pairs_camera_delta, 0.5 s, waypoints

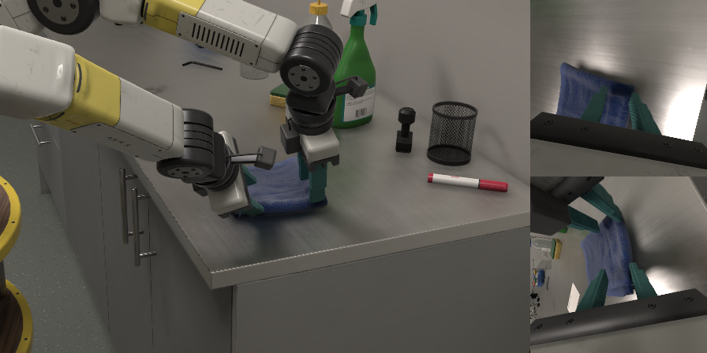R -22 29 1280, 30 27 92, 23 91 -34, 38. L 75 11 1317, 4 65 76, 30 72 -63, 38. Camera 1526, 3 -90 -43

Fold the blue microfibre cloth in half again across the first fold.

R: position x=-14 y=-30 z=-44 rotation rx=+0.1 ry=-0.5 rz=-0.1 grip=+35 | L: position x=-15 y=-57 z=-19 rotation rx=-3.3 ry=+0.0 rz=-1.3 grip=+36
